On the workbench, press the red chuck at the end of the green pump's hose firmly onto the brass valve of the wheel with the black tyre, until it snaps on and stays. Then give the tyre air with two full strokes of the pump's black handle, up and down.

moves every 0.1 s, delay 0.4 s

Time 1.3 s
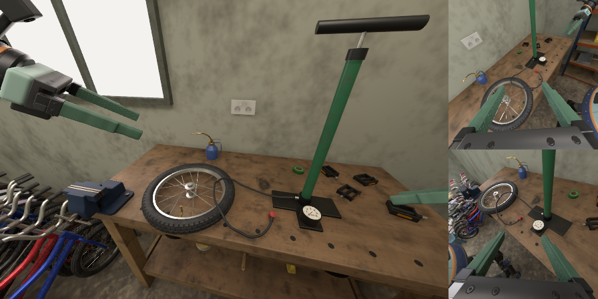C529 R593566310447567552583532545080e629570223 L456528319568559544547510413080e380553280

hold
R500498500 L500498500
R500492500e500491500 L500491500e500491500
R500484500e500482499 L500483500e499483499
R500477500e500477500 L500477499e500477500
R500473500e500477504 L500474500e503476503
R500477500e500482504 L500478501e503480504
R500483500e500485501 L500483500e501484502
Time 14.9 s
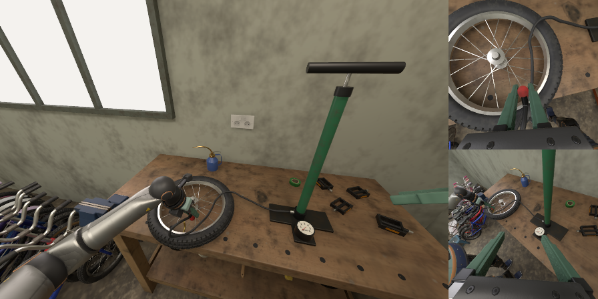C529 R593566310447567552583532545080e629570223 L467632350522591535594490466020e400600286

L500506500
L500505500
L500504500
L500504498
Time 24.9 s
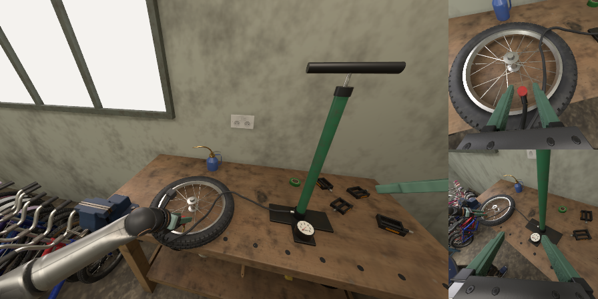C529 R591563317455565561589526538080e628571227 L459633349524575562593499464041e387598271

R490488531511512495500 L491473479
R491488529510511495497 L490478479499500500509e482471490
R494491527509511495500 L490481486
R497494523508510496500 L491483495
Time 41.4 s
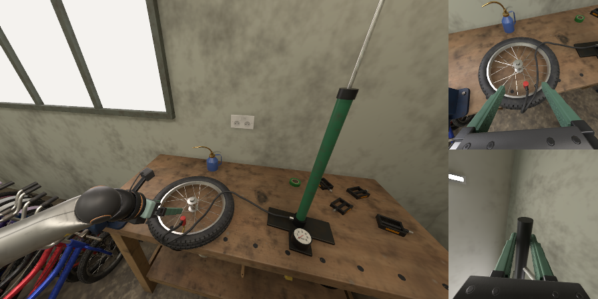C529 R595415352508426567523567571027e576521277 L452606337524575561593499464080e376578268

R501516506e507527519
R501517505e505526517
R499525503e504538521
R501538505e502551526
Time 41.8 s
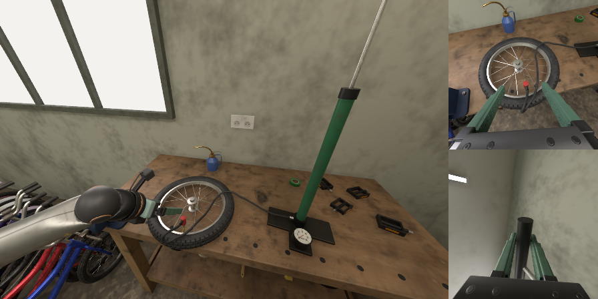C529 R596410351508426567523567571027e575511270 L452606337524575562593499464080e376578268

R502549507
R502552506
R502552504
R502554504
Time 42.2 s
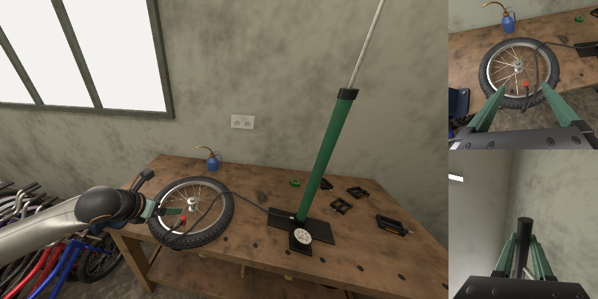C529 R596420353508427568523568570027e578523278 L452606337524575562593499464080e376578268

R502554505
R502555506501499500500
R501555505
R501557506e503553490
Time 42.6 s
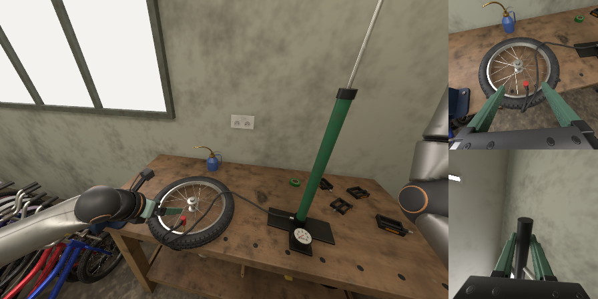C529 R597441354508427568523568570027e578547287 L452606337524575562593499464080e377578268

R501558507e505551486
R501559508e505549483
R501558508e505545480
R501558508e506542478
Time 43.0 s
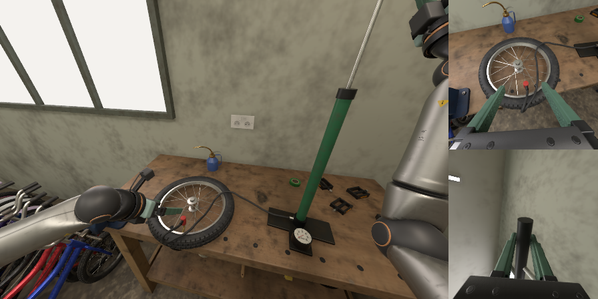C529 R597460354508427568523567570027e577569288 L452606337524575562593499464080e376578269

R501554509499499501500e504537478
R501548510e503530480 L501501501500500500500
R501540509e503523483
R501533509
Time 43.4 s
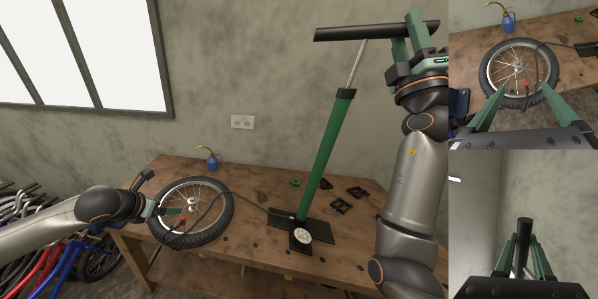C529 R597484355508426567523566571027e579588282 L452606337524575562593499464080e377578269

R501524509
hold
hold
hold
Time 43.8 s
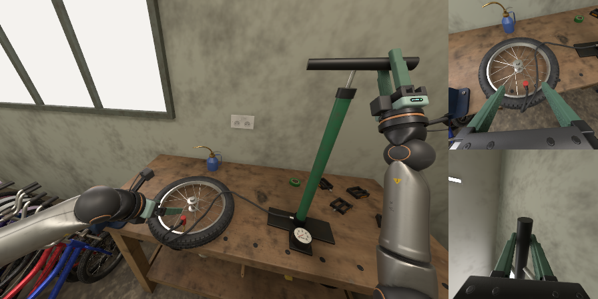C529 R597498355508425566523566572027e581599274 L452606337524575562593499464080e376578269

R500499507
R499482504
R498460498
R497445494
R498443497e490457524
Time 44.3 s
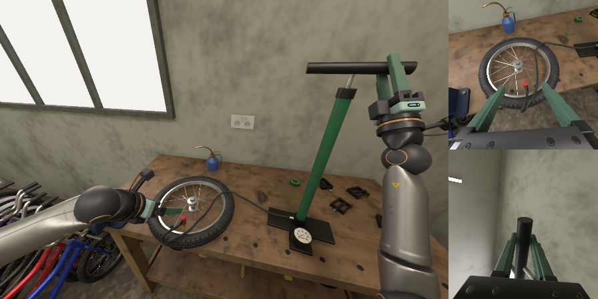C529 R597500355508425565524565572027e582601273 L452606337524575562593499464080e377578269

R500443501e495453520
R500443500
R499444498
R499444499
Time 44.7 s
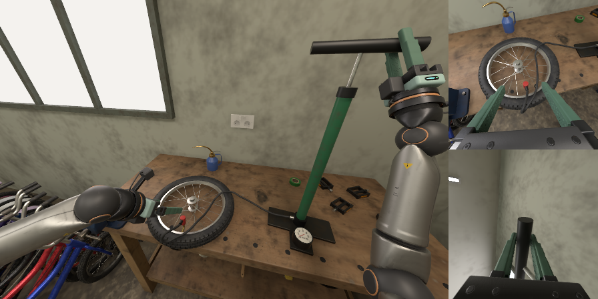C529 R597486354508426567522567571028e577591280 L452605337524575562593500464080e376578268

R500444500
R500445499
R499444497501501500500
R499445495
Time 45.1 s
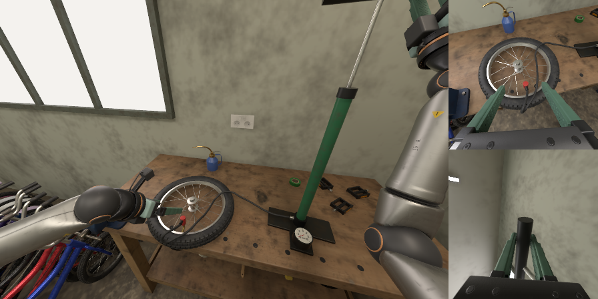C529 R597462354508427568522568570027e575570288 L452606337524575562593500464080e376578268

R500444494
R499447493
R499452492
R500464493
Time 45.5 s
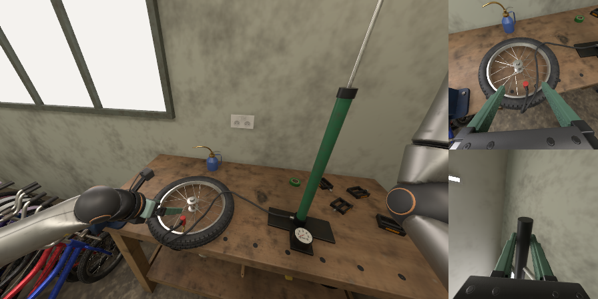C529 R596441354508427568522568570027e574547288 L452606337524575562593500464080e376578268

R501475494
R502484497
R503496499e502492492
R502509503e505514507
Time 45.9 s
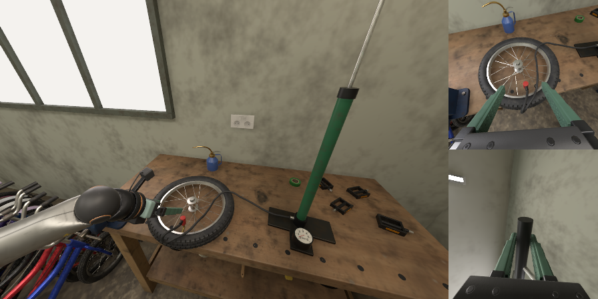C529 R595416352508426567523567571027e575521278 L452606337524575562593499464080e376578268

R502516504e505525516 L500500500
R501517505e504527518
R501527506
R501541509
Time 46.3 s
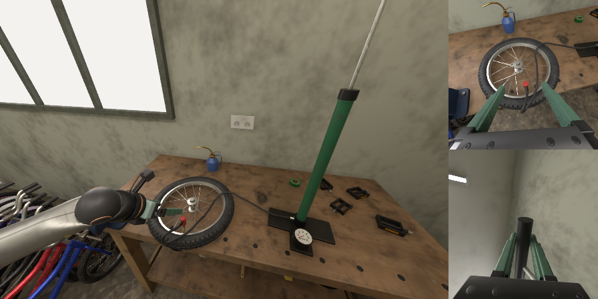C529 R596410351508426567523567571027e575511270 L452606337524575562593499464080e376578268

R502553512
R502558512
R502563512
R502566513
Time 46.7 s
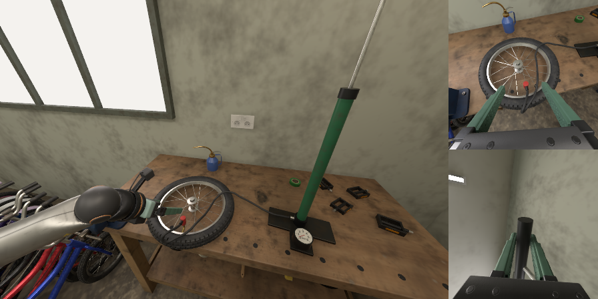C529 R596417352508427567523567570027e577522278 L452606337524575562593499464080e376578268

R502567514498499500500
R501569514
R501570514e505561493
R501571515
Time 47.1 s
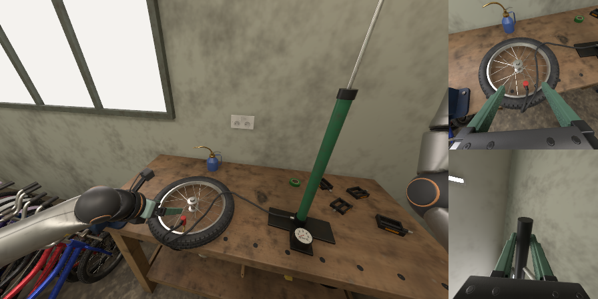C529 R597437354508425566523566572027e578546287 L452606337524575562593499464080e377578269

R501571516
R501572516
R501573516
R501572517
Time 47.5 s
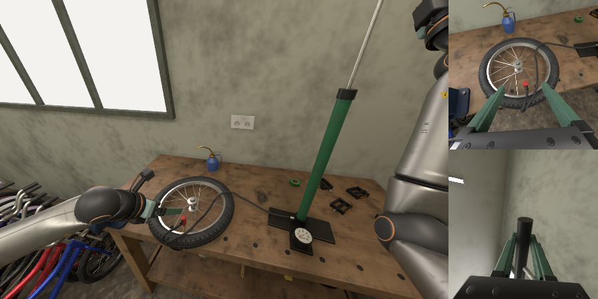C529 R598459355508425565523565572027e578569288 L452606337524575562593499464080e377578269

R501568517
R500564517
R500555517
R500548517
